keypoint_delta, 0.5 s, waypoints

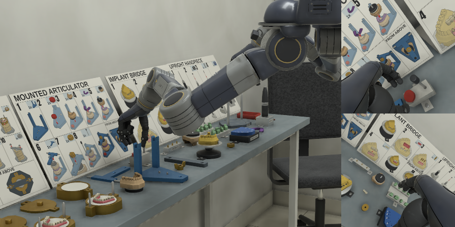R 244 283 1986, 0 100 0, -85 0 53, 96, tips 15 -12 123, 21 106 124, 4 106 125, -13 107 122, -28 104 102. L -124 440 1771, 0 100 0, 85 0 -53, 42, tips 15 -18 124, 24 -74 125, 6 -76 125, -10 -40 66, -22 -39 60. Base. Camera 521, 0 19 98, 100 2 0

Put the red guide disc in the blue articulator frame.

L502519500495501504503500499t500498500i500500500m500502500r500500500l500500500 B500500500
